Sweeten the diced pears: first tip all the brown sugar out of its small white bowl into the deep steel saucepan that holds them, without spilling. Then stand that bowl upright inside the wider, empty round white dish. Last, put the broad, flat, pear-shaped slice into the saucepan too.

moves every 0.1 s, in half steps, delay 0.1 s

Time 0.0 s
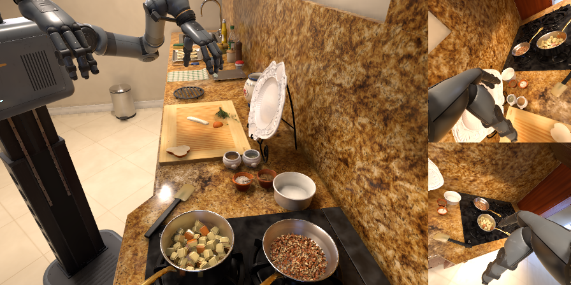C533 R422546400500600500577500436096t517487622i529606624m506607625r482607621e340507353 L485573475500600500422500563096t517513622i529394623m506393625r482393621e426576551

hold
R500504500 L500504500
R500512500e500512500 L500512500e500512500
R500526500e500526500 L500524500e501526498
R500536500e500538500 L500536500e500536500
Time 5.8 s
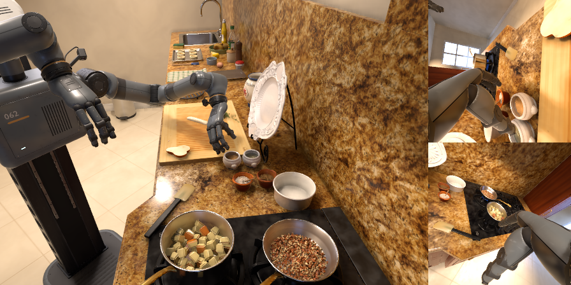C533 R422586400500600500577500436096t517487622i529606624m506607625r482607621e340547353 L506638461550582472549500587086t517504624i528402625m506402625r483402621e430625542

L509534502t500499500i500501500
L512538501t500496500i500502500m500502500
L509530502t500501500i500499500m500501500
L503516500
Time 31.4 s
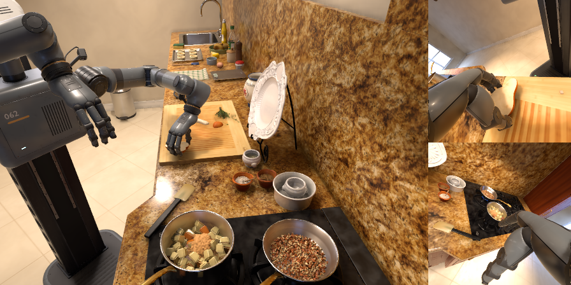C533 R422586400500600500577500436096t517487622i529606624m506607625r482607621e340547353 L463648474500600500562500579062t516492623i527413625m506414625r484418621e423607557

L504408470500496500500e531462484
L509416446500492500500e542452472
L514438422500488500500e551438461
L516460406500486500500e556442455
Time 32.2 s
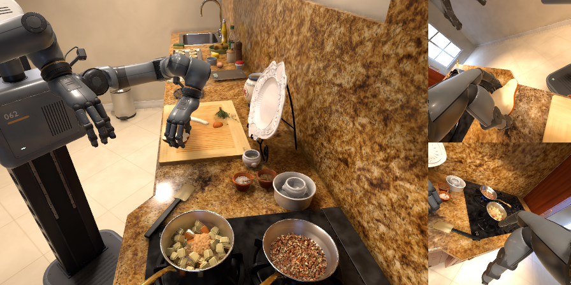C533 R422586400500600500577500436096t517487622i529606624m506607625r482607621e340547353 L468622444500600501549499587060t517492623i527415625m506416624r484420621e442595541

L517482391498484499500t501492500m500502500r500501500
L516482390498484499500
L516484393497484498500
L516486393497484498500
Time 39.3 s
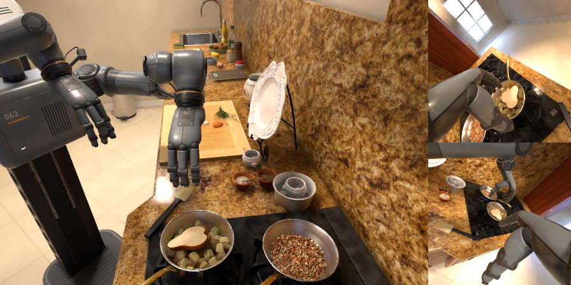C533 R422586400500600500577500436096t517487622i529606624m506607625r482607621e340547353 L479599374500600500508500600073t516498624i528408625m506408624r483408621e456587474

hold
hold
hold
hold
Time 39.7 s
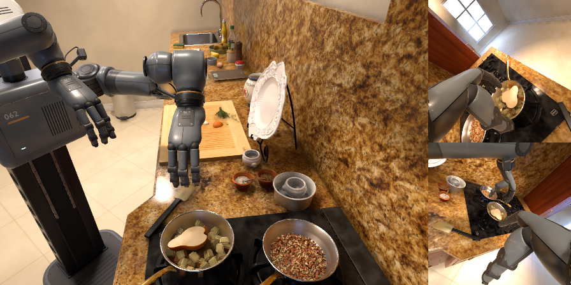C533 R422586400500600500577500436096t517487622i529606624m506607625r482607621e340547353 L479599374500600500508500600073t516498624i528408625m506408624r483408621e456587474

hold
hold
hold
hold
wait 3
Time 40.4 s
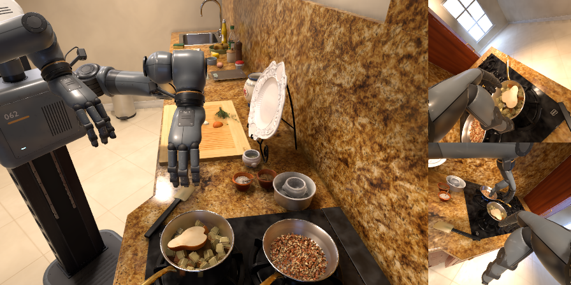C533 R422586400500600500577500436096t517487622i529606623m506607625r482607621e340547353 L479599374500600500508500600073t516498624i528408625m506408624r483408621e456587474

hold
hold
hold
hold
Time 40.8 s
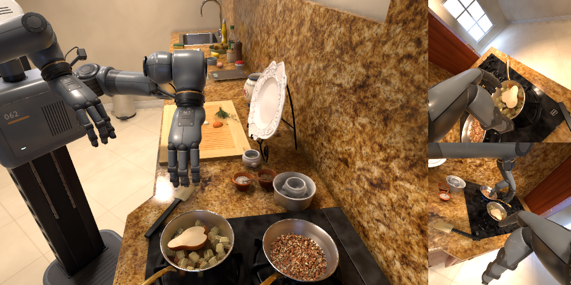C533 R422586400500600500577500436096t517487622i529606624m506607625r482607621e340547353 L479599374500600500508500600073t516498624i528408625m506408624r483408621e456587474

hold
hold
hold
hold
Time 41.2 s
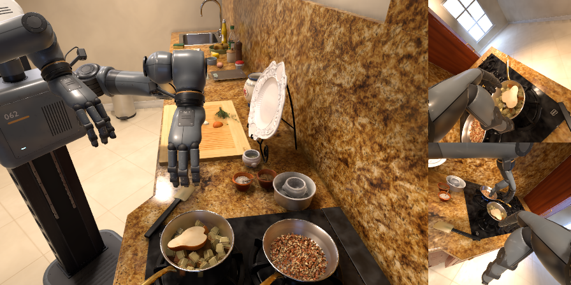C533 R422586400500600500577500436096t517487622i529606624m506607625r482607621e340547353 L479599374500600500508500600073t516498624i528408625m506408624r483408621e456587474

done
